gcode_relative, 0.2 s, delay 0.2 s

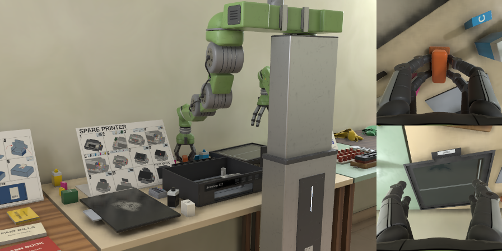R 465 -409 213, 0 0 -100, 0 100 0, 126, tips 18 -74 147, 18 74 147, -18 74 147, -18 -74 147. L 630 -4 35, 13 -7 -99, -51 -86 0, 25, tips 18 20 147, 18 -21 147, -18 -21 147, -18 20 147. Base. Camera -1054 1137 567, 81 -56 -17, -57 -82 0

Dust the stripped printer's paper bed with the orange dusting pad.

T2 G91 G1 X0.0 Y0.0 Z0.0 A0.0 B0.0 C0.0 S5.9
T2 M100 (thumb) 0.0 -9.4 -8.1
T2 M100 (index) 0.0 11.3 -12.9
T2 M100 (middle) 0.0 11.8 -12.9
T2 M100 (ring) 0.0 -11.9 -12.9
